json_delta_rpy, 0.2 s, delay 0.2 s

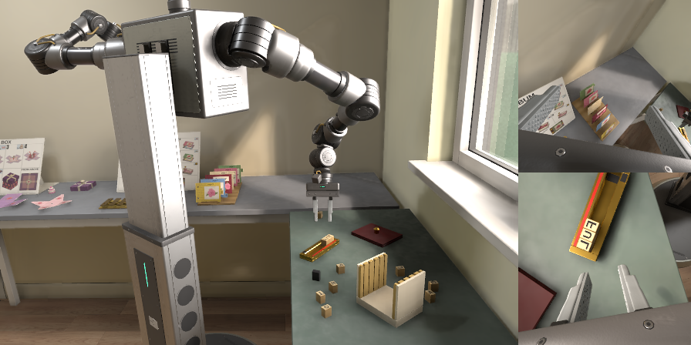R 353 -278 830, -29 -19 -94, -55 84 0, 36. L 298 535 1373, 74 -29 -60, -24 -96 16, 110. Base. Camera -686 -957 1370, 70 65 -28, 67 -74 -5

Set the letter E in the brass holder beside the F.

{"right": {"position": {"x": 23.3, "y": 19.1, "z": 1.0}, "rotation": {"roll": 0.1, "pitch": 0.1, "yaw": 12.7}}}
